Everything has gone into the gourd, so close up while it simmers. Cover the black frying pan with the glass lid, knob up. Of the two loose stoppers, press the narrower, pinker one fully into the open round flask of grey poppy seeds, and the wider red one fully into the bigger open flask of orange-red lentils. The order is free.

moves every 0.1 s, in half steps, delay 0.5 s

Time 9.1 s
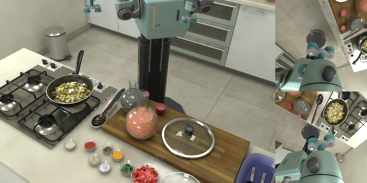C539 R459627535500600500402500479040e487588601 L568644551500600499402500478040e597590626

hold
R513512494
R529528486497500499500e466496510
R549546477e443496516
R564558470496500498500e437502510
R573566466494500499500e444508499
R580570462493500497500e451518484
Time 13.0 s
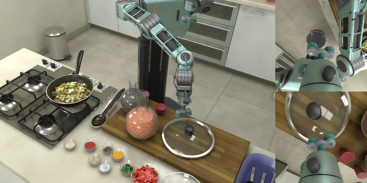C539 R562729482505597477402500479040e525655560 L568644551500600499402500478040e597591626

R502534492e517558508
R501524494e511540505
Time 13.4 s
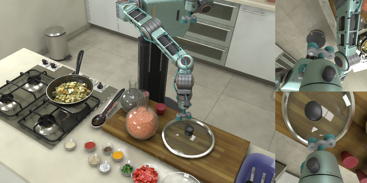C539 R562734480505597477402500478040e527661560 L568644551500600499402500478040e597591626

hold
R500504500500500500460
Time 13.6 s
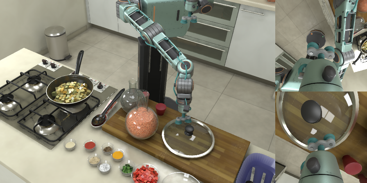C539 R563739479505597477402499478040e529667560 L568644551500600499402500478040e597590626

R500502500
hold
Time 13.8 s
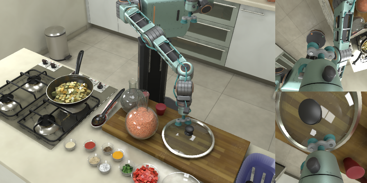C539 R563741478504597476402499478040e530672561 L568644551500600499402500478040e597590626

hold
hold
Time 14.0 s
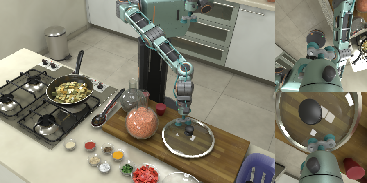C539 R563741478505597476402499478040e531673561 L568644551500600499402500478040e597590626

hold
R500498500
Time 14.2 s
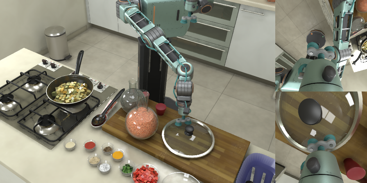C539 R563741478505597476402499478040e531673561 L568644551500600499402500478040e597590626

R500484500497500499500
R500466500492500498500
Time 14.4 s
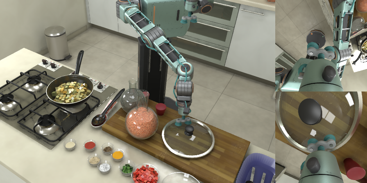C539 R563741478505597476402499478000e530673561 L568644551500600499402500478040e597590626

R503446498490500499500
R504436499
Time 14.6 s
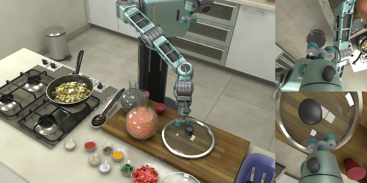C539 R563741478505597476402499478000e530673561 L568644551500600499402500478040e597590626

R507440500496500498500
R507450500
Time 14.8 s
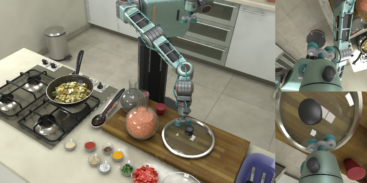C539 R563741478505597476402499478000e530673561 L568644551500600499402500478040e597590626

R503470498
R501486497
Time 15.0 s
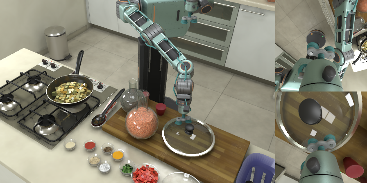C539 R563737478505596473402499478000e529668560 L568644551500600499402500478040e597590626

hold
hold
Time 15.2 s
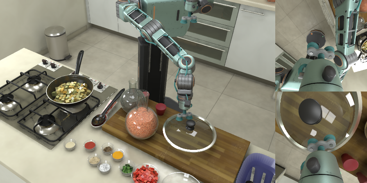C539 R563731478505596472402499478000e528663560 L568644551500600499402500478040e597590626

hold
R503496501e496484501
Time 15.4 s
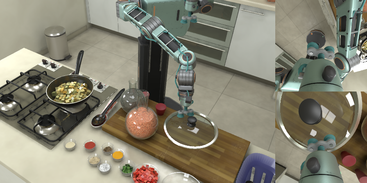C539 R564726479506596472402499478000e528659560 L568644551500600499402500478040e597590626

Re491468501
R502496499496500501500e495464503
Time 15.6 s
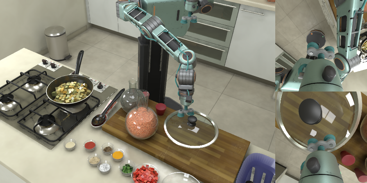C539 R564726478506596472402499478000e528658560 L568644551500600499402500478040e597590626

Re499464506
Re502470506
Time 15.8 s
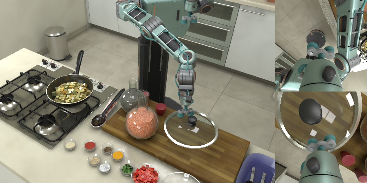C539 R564726478506596472402499478000e528658560 L568644551500600499402500478040e597590626

Re507474507
Re510480508
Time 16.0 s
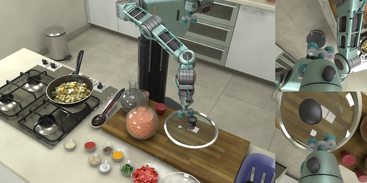C539 R564726478505596472402499478000e527656561 L568644551500600499402500478040e597590626

R498496501e514488507
Re514498507
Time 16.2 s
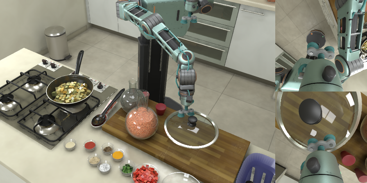C539 R564726478505596471402498478000e527654561 L568644551500600499402500478040e597591626

R499476503499504498500e512488507
R503448501499510498500e511476509
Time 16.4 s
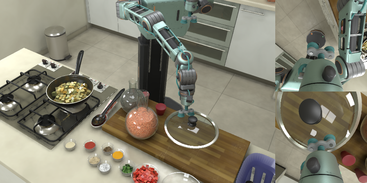C539 R564726478505596471402499478000e528652561 L568644551500600499402500478040e597591626

R506416501497514499500e505460511
R509392499497518499500e502454513
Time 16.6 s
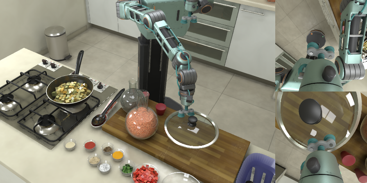C539 R564726478505596471402499478000e529650563 L568644551500600499402500478040e597591626

R508382502497520499500e502458513
R506378501497522499500e499460513
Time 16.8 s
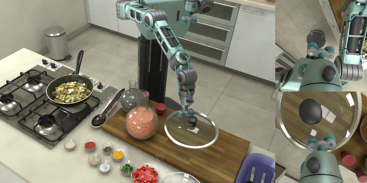C539 R564726478505596471402499479000e530650563 L568644551500600499402500478040e597591626

R496384505497524499500e494460513
R483386507499526498500e489450517
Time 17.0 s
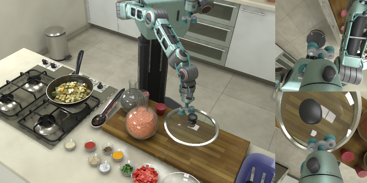C539 R564720478504596471401499483000e531648564 L568644551500600499402500478040e597591626

R462392515500528500500e486432526
R444402525500530500500e483418535
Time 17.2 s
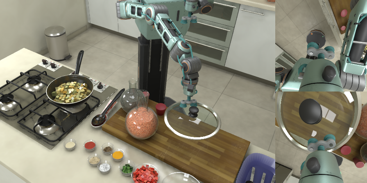C539 R566705478502596471400500492000e531641566 L568643551500600499402500478040e597590626

R423420532498530501500e477410544
R409442536497528499500e470408546
